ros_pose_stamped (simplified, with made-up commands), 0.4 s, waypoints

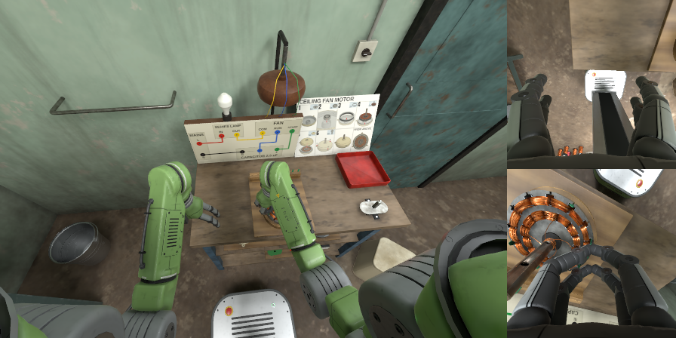R 449 -98 102, 8 3 -100, -43 90 0, 0, tips 18 -4 146, 18 4 145, -18 6 147, -18 -6 147. L 380 159 188, 0 0 -100, 0 -100 0, 126, tips 18 74 147, 18 -74 147, -18 -74 147, -18 74 147. Base. Camera 105 -8 827, 60 -6 -80, -11 -99 0
right_pose: {position: {x: 0.4493, y: -0.0984, z: 0.1015}, orientation: {x: -0.220, y: 0.975, z: 0.007, w: 0.042}}
right_gripper: {position: 0.0000}
right_thumb: {thumb_x: 0.0181, thumb_y: -0.0044, thumb_z: 0.1457}
right_index: {index_x: 0.0184, index_y: 0.0036, index_z: 0.1452}
right_middle: {middle_x: -0.0184, middle_y: 0.0059, middle_z: 0.1471}
right_ring: {ring_x: -0.0184, ring_y: -0.0059, ring_z: 0.1470}
left_pose: {position: {x: 0.3802, y: 0.1595, z: 0.1875}, orientation: {x: -1.000, y: 0.000, z: 0.001, w: 0.000}}
left_gripper: {position: 0.1261}
left_thumb: {thumb_x: 0.0184, thumb_y: 0.0740, thumb_z: 0.1466}
left_index: {index_x: 0.0184, index_y: -0.0741, index_z: 0.1465}
left_middle: {middle_x: -0.0184, middle_y: -0.0741, middle_z: 0.1465}
left_ring: {ring_x: -0.0184, ring_y: 0.0741, ring_z: 0.1465}
base: {forward: 0.0000, left: 0.0000, turn_left: 0.000}

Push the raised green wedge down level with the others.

right_pose: {position: {x: 0.4479, y: -0.0975, z: 0.0915}, orientation: {x: -0.220, y: 0.975, z: 0.008, w: 0.041}}
right_thumb: {thumb_x: 0.0181, thumb_y: -0.0001, thumb_z: 0.1445}
right_index: {index_x: 0.0184, index_y: -0.0022, index_z: 0.1433}
right_middle: {middle_x: -0.0184, middle_y: -0.0044, middle_z: 0.1429}
right_ring: {ring_x: -0.0184, ring_y: 0.0044, ring_z: 0.1428}
left_pose: {position: {x: 0.3805, y: 0.1595, z: 0.1874}, orientation: {x: -1.000, y: 0.000, z: 0.001, w: 0.000}}
